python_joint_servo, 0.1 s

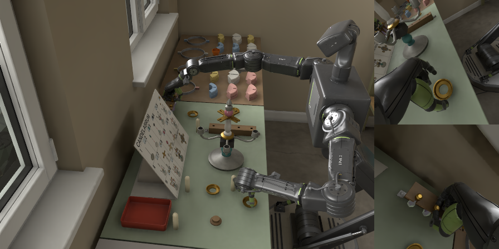R joints 89 22 -103 33 91 -46 15, 739 -268 91, 0 0 -100, 100 0 0, 3, tips 18 33 105, 19 58 107, 6 44 73, -10 40 64, -21 39 58. L joints 41 80 -55 108 116 -67 -62, 336 307 38, -15 -3 -99, -17 99 -1, 47, tips 15 -4 124, 15 -89 125, 6 -44 74, -10 -40 66, -21 -39 60. Torso joints 330. Base. Camera 418 1376 1106, 12 -81 -57, -99 -14 -2
right.servo_j([1.561, 0.377, -1.789, 0.578, 1.587, -0.808, 0.268])
right.gripper.move(0.003)
right.move_thumb(0.018, 0.033, 0.105)
right.move_index(0.019, 0.058, 0.107)
right.move_middle(0.006, 0.044, 0.073)
right.move_ring(-0.010, 0.040, 0.064)
right.move_little(-0.021, 0.039, 0.058)
left.servo_j([0.722, 1.401, -0.956, 1.893, 2.029, -1.165, -1.075])
left.gripper.move(0.047)
left.move_thumb(0.015, -0.004, 0.124)
left.move_index(0.015, -0.089, 0.125)
left.move_middle(0.006, -0.044, 0.074)
left.move_ring(-0.010, -0.040, 0.066)
left.move_little(-0.021, -0.039, 0.060)
torso.move(0.330)
base.move(0.000, 0.000, 0.000)

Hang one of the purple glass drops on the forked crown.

right.servo_j([1.563, 0.376, -1.789, 0.578, 1.586, -0.810, 0.269])
right.gripper.move(0.000)
right.move_thumb(0.019, 0.043, 0.101)
right.move_index(0.021, 0.049, 0.103)
right.move_middle(0.006, 0.044, 0.070)
right.move_ring(-0.010, 0.040, 0.061)
right.move_little(-0.020, 0.039, 0.056)
left.move_ring(-0.010, -0.040, 0.065)
left.move_little(-0.021, -0.039, 0.059)
